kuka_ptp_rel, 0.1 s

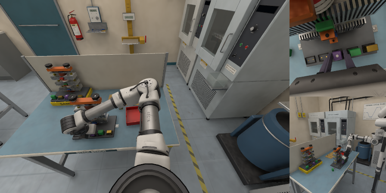R joints 2 94 -105 121 -113 82 114, 539 356 40, 33 6 -94, 15 -99 -1, 35. Torso joints 670. Base. Camera 252 8 646, 72 7 -69, 9 -100 0

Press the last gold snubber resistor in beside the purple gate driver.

PTP_REL {A1 0.14, A2 0.42, A3 0.61, A4 0.19, A5 0.63, A6 0.29, A7 -0.16}
